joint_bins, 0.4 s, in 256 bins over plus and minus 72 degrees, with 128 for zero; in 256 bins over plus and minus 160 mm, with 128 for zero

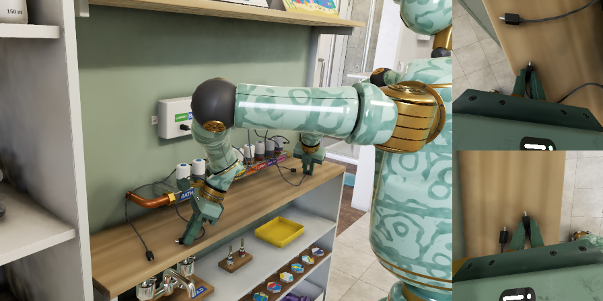R joints 102 39 -130 91 -134 77 -61, 540 -345 16, 17 -39 -90, -97 -25 -8, 13. L joints 106 42 -135 104 -142 76 -69, 499 332 15, 23 36 -90, 84 -55 0, 11. Torso joints 289. Base. Camera -116 923 515, 62 -73 -30, -75 -66 5

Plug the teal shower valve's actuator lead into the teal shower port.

131 130 127 132 127 128 126 0 130 130 129 132 127 129 125 0 126 128 128 128
